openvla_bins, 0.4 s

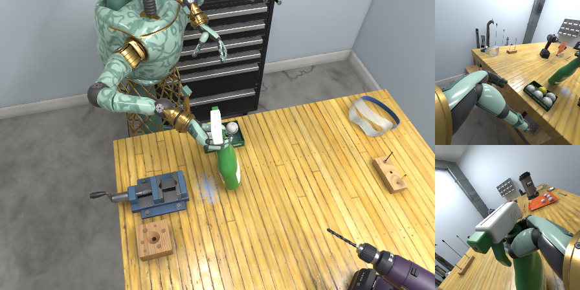R 33 -21 887, 97 5 24, 10 82 -56, 0, tips 12 36 101, 18 43 102, 4 40 103. L -31 -308 1149, -18 98 6, -98 -18 -2, 81, tips 13 10 103, 18 -89 104, 3 -89 105. Camera 936, 1 -57 -82

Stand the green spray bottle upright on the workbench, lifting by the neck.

156 105 100 128 139 140 1 128 129 128 127 126 128 128 127 128 127 127 128 128 128 128 255 128 128 128 128 128 128 128 128 128
